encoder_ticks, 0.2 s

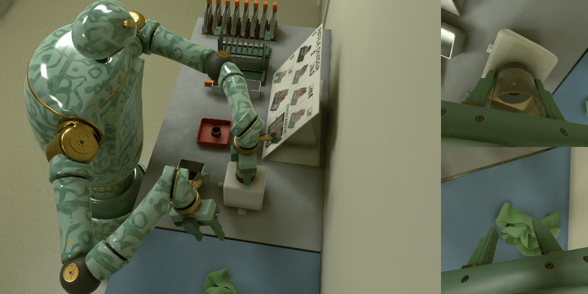R joints 61 68 -35 132 111 -127 -172, 471 -333 176, 39 -10 -92, 92 -2 39, 54. L joints 94 -8 -76 65 117 -123 -54, 531 -89 131, 1 0 -100, 22 -97 0, 57. Torso joints 223. Base. Camera 616 -854 1238, -13 60 -79, 98 18 -2
2738,2818,1648,3554,3307,605,87,54,3121,1956,1179,2784,3384,644,1436,57,223,0,0,2048

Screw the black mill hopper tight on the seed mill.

2737,2821,1650,3557,3307,607,87,54,3109,1951,1199,2793,3377,617,1297,51,223,0,0,2048
